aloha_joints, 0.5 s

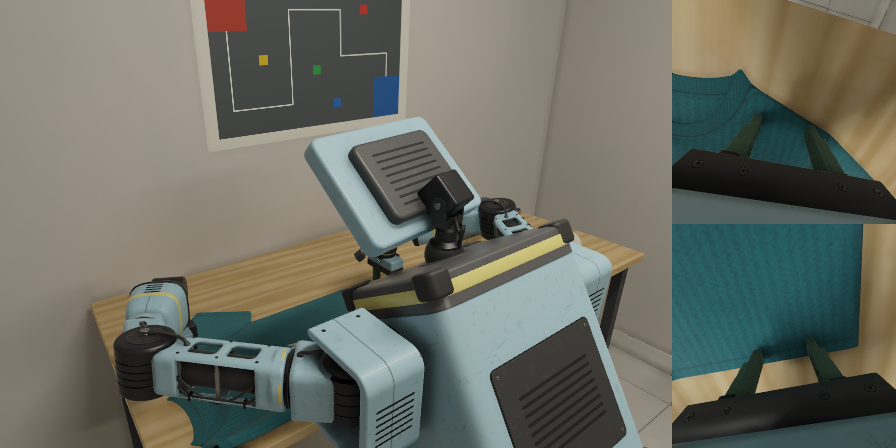R joints 124 40 -103 85 -87 80 -45, 586 -250 21, 0 0 -100, 100 0 0, 59. L joints 122 51 -100 79 92 -81 -62, 591 375 20, 0 0 -100, 100 0 0, 60. Torso joints 345. Base. Camera -395 596 779, 76 -52 -39, -57 -82 -2
[2.133, 0.882, -1.744, 1.370, 1.614, -1.417, -1.090, 0.55, 2.169, 0.691, -1.791, 1.482, -1.516, 1.389, -0.793, 0.54, 0.345, 0.000, 0.000, 0.000]

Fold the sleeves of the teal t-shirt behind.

[2.121, 0.880, -1.744, 1.367, 1.609, -1.405, -1.091, 0.55, 2.158, 0.689, -1.794, 1.479, -1.523, 1.379, -0.793, 0.54, 0.345, 0.000, 0.000, 0.000]
